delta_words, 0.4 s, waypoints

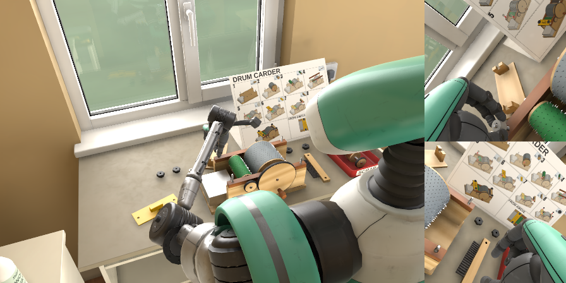R 325 636 834, 1 100 0, -27 0 96, 17, tips 15 25 124, 15 69 125, 6 43 74, -10 40 66, -22 39 60. L -12 674 862, -11 99 -1, 7 0 -100, 8, tips 15 -33 124, 23 -55 125, 6 -56 125, -10 -43 56, -22 -42 51. Base. Camera 1655, -3 59 80, 100 5 0

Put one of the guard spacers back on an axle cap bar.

R right 0t500500500i500500500m500500500r500500500l500500500 L left 1 down 10 close 8t499489497i499503499m500507497r500500500l500500500 B500500500
